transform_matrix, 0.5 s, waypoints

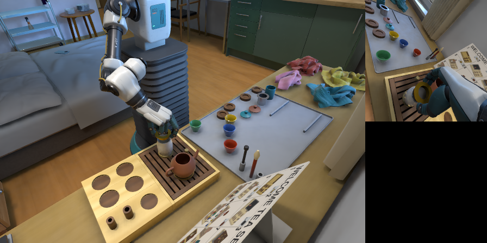R 567 -335 145, 0 0 -100, 78 62 0, 52, tips 14 13 124, 24 80 126, 6 79 125, -10 41 59, -22 41 53. Base. Camera 1040 -605 631, -62 47 -63, 63 78 -4
matrix: -0.623 0.782 0.003 0.567 0.782 0.623 -0.002 -0.335 -0.003 0.001 -1.000 0.145; gripper: 0.052; thumb: 0.014 0.013 0.124; index: 0.024 0.080 0.126; middle: 0.006 0.079 0.125; ring: -0.010 0.041 0.059; little: -0.022 0.041 0.053
base: 0.000 0.000 0.000

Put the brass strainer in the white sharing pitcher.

matrix: -0.615 0.788 -0.014 0.568 0.787 0.615 0.051 -0.336 0.049 0.020 -0.999 0.133; gripper: 0.037; thumb: 0.015 0.019 0.124; index: 0.024 0.077 0.125; middle: 0.006 0.076 0.125; little: -0.021 0.041 0.053
